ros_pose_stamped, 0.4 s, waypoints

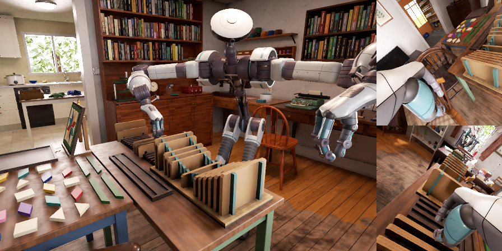R 589 -211 121, 1 -1 -100, 30 95 -1, 17, tips 19 40 153, 30 78 155, 6 77 154. L 804 615 281, 0 0 -100, -76 65 0, 17, tips 19 -40 153, 30 -78 155, 6 -78 155. Base. Camera 1430 637 487, -77 -58 -26, -59 80 -1
right_pose: {position: {x: 0.5894, y: -0.2106, z: 0.1208}, orientation: {x: 0.150, y: 0.989, z: -0.004, w: 0.004}}
right_gripper: {position: 0.0170}
right_thumb: {thumb_x: 0.0190, thumb_y: 0.0402, thumb_z: 0.1528}
right_index: {index_x: 0.0296, index_y: 0.0777, index_z: 0.1548}
right_middle: {middle_x: 0.0056, middle_y: 0.0774, middle_z: 0.1544}
left_pose: {position: {x: 0.8042, y: 0.6154, z: 0.2807}, orientation: {x: 0.420, y: -0.908, z: -0.001, w: 0.001}}
left_gripper: {position: 0.0174}
left_thumb: {thumb_x: 0.0191, thumb_y: -0.0400, thumb_z: 0.1529}
left_index: {index_x: 0.0296, index_y: -0.0778, index_z: 0.1550}
left_middle: {middle_x: 0.0061, middle_y: -0.0778, middle_z: 0.1547}
base: {forward: 0.0000, left: 0.0000, turn_left: 0.000}

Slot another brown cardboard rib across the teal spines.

right_pose: {position: {x: 0.5851, y: -0.2177, z: 0.0829}, orientation: {x: 0.149, y: 0.989, z: -0.005, w: 0.001}}
right_gripper: {position: 0.0169}
right_thumb: {thumb_x: 0.0192, thumb_y: 0.0403, thumb_z: 0.1528}
right_index: {index_x: 0.0294, index_y: 0.0783, index_z: 0.1546}
right_middle: {middle_x: 0.0056, middle_y: 0.0782, middle_z: 0.1538}
left_pose: {position: {x: 0.8049, y: 0.6157, z: 0.2801}, orientation: {x: 0.420, y: -0.908, z: -0.001, w: 0.001}}
left_gripper: {position: 0.0181}
left_thumb: {thumb_x: 0.0189, thumb_y: -0.0398, thumb_z: 0.1527}
left_index: {index_x: 0.0296, index_y: -0.0777, index_z: 0.1550}
left_middle: {middle_x: 0.0062, middle_y: -0.0777, middle_z: 0.1547}
